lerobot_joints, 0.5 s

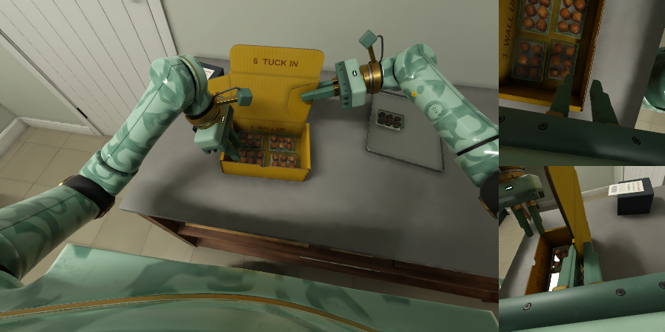R joints 64 30 -52 71 143 -83 -50, 573 -73 178, -6 92 -38, 100 6 -2, 7. L joints 40 22 -34 117 107 -134 17, 429 80 114, 2 -41 -91, -100 -1 -1, 25. Torso joints 277. Base. Head 8 61. Camera 156 9 535, 48 7 -87, 14 -99 0
{"right_j1.pos": 64.4, "right_j2.pos": 30.5, "right_j3.pos": -51.7, "right_j4.pos": 70.8, "right_j5.pos": 143.4, "right_j6.pos": -82.8, "right_j7.pos": -50.1, "right_grip.pos": 6, "left_j1.pos": 40.5, "left_j2.pos": 21.9, "left_j3.pos": -33.7, "left_j4.pos": 117.2, "left_j5.pos": 106.5, "left_j6.pos": -133.6, "left_j7.pos": 17.0, "left_grip.pos": 23, "t1.pos": 277.5, "forward.pos": 0.0, "left.pos": 0.0, "turn_left.pos": 0.0, "pan.pos": 8.1, "tilt.pos": 60.8}

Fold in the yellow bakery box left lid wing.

{"right_j1.pos": 64.3, "right_j2.pos": 30.4, "right_j3.pos": -51.7, "right_j4.pos": 70.6, "right_j5.pos": 143.5, "right_j6.pos": -82.8, "right_j7.pos": -50.2, "right_grip.pos": 6, "left_j1.pos": 33.2, "left_j2.pos": 26.5, "left_j3.pos": -7.0, "left_j4.pos": 105.1, "left_j5.pos": 121.1, "left_j6.pos": -126.5, "left_j7.pos": -10.1, "left_grip.pos": 23, "t1.pos": 277.9, "forward.pos": 0.1, "left.pos": -0.1, "turn_left.pos": 0.0, "pan.pos": 8.1, "tilt.pos": 60.8}
